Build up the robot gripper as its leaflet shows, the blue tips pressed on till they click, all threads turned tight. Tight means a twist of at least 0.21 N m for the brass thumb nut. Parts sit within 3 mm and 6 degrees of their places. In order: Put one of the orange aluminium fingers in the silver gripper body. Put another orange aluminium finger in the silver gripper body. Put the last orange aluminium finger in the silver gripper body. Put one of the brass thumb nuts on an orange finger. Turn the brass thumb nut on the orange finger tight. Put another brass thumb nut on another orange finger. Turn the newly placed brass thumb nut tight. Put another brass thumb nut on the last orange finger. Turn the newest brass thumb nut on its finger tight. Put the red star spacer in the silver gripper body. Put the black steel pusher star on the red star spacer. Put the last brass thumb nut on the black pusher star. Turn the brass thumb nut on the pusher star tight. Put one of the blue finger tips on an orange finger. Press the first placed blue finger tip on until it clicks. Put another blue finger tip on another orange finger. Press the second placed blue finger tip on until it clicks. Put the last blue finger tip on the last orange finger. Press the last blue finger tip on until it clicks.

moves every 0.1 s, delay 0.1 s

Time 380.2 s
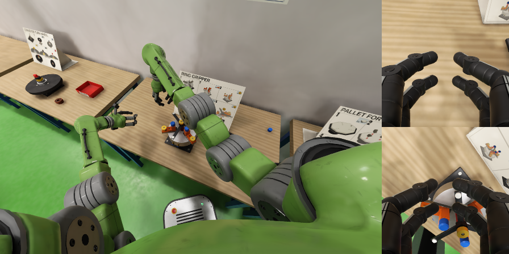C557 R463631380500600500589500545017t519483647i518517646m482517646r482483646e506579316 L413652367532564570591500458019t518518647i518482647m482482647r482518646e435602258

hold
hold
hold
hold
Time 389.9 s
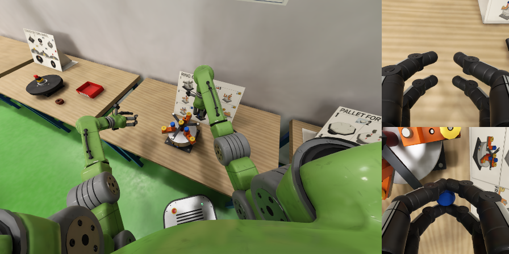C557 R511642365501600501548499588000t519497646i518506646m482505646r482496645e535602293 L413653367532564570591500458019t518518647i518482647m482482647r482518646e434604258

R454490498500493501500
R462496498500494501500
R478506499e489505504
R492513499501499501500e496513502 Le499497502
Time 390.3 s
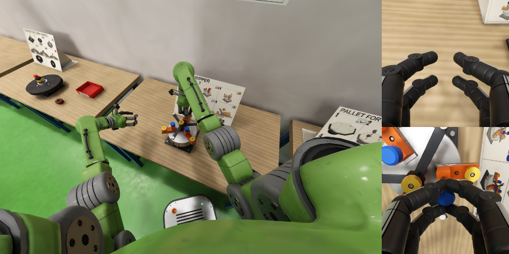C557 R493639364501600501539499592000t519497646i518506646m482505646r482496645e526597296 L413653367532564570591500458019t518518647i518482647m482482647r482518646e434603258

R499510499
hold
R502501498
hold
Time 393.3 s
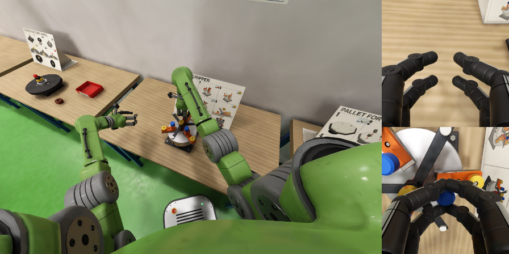C557 R492644365500600503539497592000t519497646i518506646m482505646r482496645e525601296 L413652367532564570591500458019t518518647i518482647m482482647r482518646e434602258

R501500499
hold
hold
R501503499
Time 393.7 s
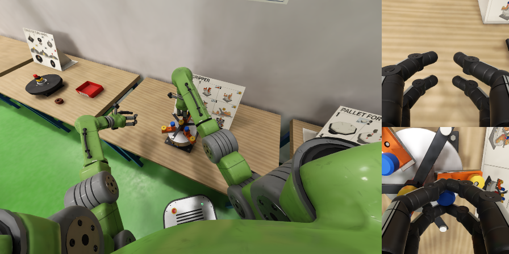C557 R492644364500600503539497592000t519497646i518506646m482505646r482496645e525601295 L413652367532564570591500458019t518518647i518482647m482482647r482518646e434602258

R501506499
R501507499
R501508499t499529480
R501507499
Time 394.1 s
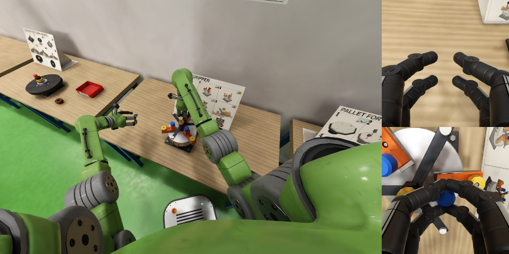C557 R492645365500600504539496592000t519498646i518506646m482505646r482496645e525602296 L413652367532564570591500458019t518518647i518482647m482482647r482518646e434602258

hold
Rm500462470r500537471
hold
Rt500528480i500459469m500462470r500537471
Rt500519487i500469479m500471480r500527481
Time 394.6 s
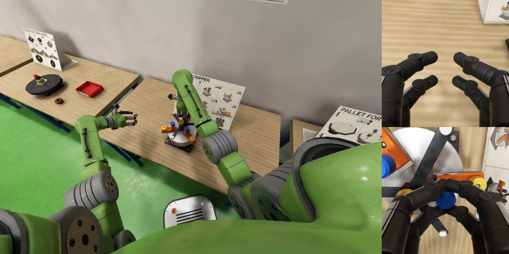C557 R492646365500600504539497592000t519497646i518506646m482504645r482497645e526603295 L413652367532564570591500458019t518518647i518482647m482482647r482518646e434602258

Rt499501497i500491494m500493495r500506496
Rt499488501i500508500m500511501r500488502
Rt499487501i500511501m500513502r500486503
Ri500511502m500514503r500485504
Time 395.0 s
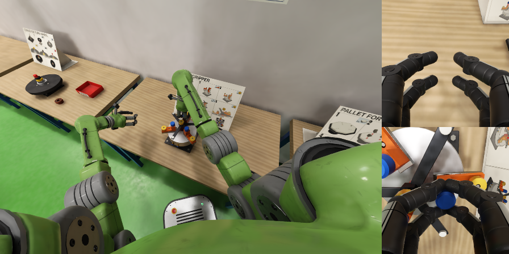C557 R492647365500600503539497592000t519494645i518506645m482504645r482497644e526603295 L413652367532564570591500458019t518518647i518482647m482482647r482518646e434602258

Ri500508501m500508501r500490501
Ri500503500m500503500r500497500
hold
hold
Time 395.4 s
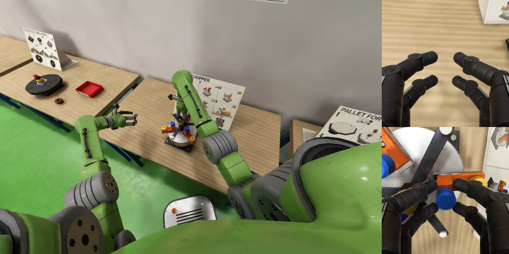C557 R492647365500600503539497592018t518483646i518517646m482517647r482482647e526603295 L413652367532564570591500458019t518518647i518482647m482482647r482518646e434602258

R501498499
R501491499
R500485499
R500483499498500500500
R501486499497500500500
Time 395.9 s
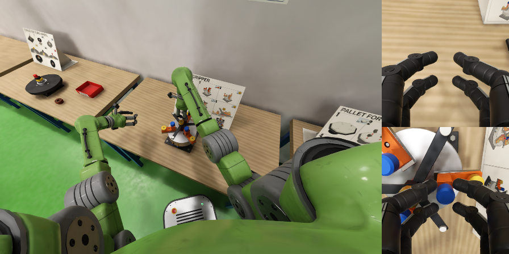C557 R492643364500600503539497592018t518483646i518517646m482517647r482483646e525601295 L413652367532564570591500458019t518518647i518482647m482482647r482518646e434602258

R502491500
R501497500499500500500
R501499499
hold
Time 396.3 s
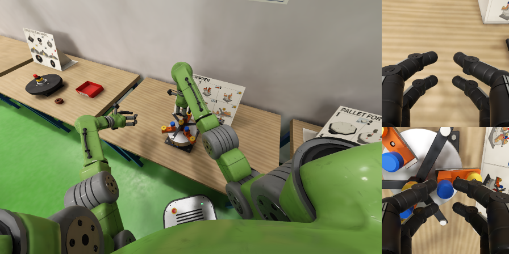C557 R492640365500600500539500592018t518483646i518517646m482517647r482483646e525597297 L413652367532564570591500458019t518518647i518482647m482482647r482518646e434602258

R502499498t500503500i500498500m500497500r500502500
R509499495t500505500i500496500m500495500r500504500
R515500492500500501500m500495500r500504500
R512500494t500505500i500496500m500495500r500504500
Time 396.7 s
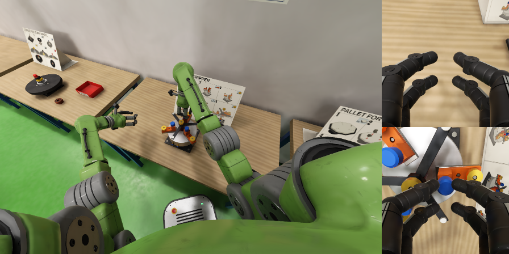C557 R494640363500600500539500592012t518486646i518515646m482514647r482485646e526597296 L413652367532564570591500458019t518518647i518482647m482482647r482518646e434602258

Rt500505500i500496500m500495500r500504500
R501504499t500505500i500496500m500495500r500504500
R500510499t500505500i500496500m500495500r500505500
R500511499t500504500i500496500m500495500r500505500
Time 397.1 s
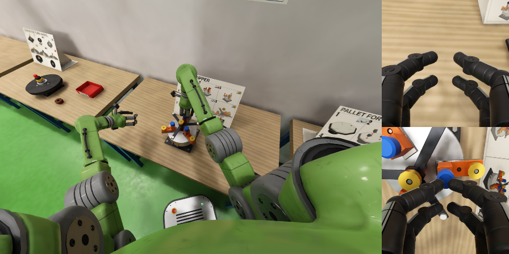C557 R496641363499600500539500592003t518492647i518511646m482509647r482489646e527598295 L413652367532564570591500458019t518518647i518482647m482482647r482518646e434602258

R501513498t501500500i500496500m500496500r500505500
R502513499499500499500r500504500
R501508500i500497501
R498501501i500497501
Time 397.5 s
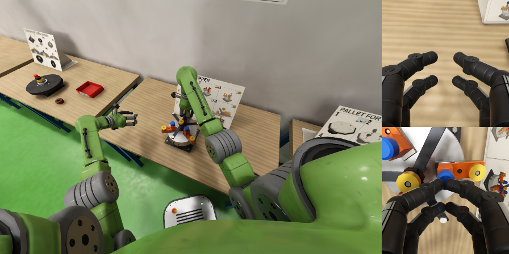C557 R496643364499600501539499592000t518491647i518507646m482506648r482493647e528600295 L413652367532564570591500458019t518518647i518482647m482482647r482518646e433602259

R495496501t500499500i500504501m500504499r500497499e495496505
R491498503t500493499i500512501m500509499r500491499e493498506
R490503503t500504499i500499500m500497499r500503499e493501506
R493509501t500506499i500493498m500492498r500507498e496507505 Le500501500
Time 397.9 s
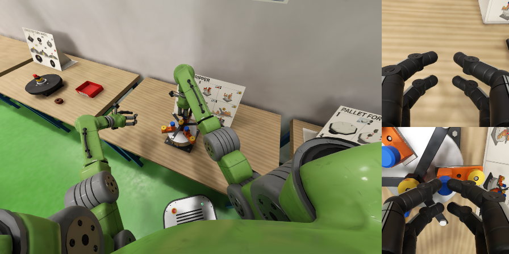C557 R493642364500600500539500592009t519487646i518512647m482511647r482489646e526598296 L413652367532564570591500458019t518518647i518482647m482482647r482518646e434602258

R498512499t500516494i500477490m500477490r500522490
R501509499t500500501i500499500m500499500r500501500
Rt500502499i500497499m500496498r500504499
Rt500514493i500480490m500479489r500520490
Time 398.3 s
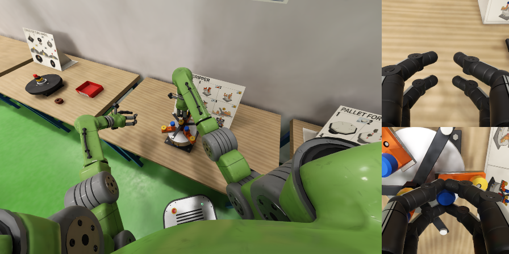C557 R492645365500600500539500592000t519494646i518506645m482506646r482494646e525601297 L413651367532564570591500458019t518518647i518482647m482482647r482518646e434602258

Rt500525484i500465476m500465475r500535476
Rt500529480i500461469m500460468r500540468
Rt499526482i500463471m500462470r500538470
R501498498r500537471
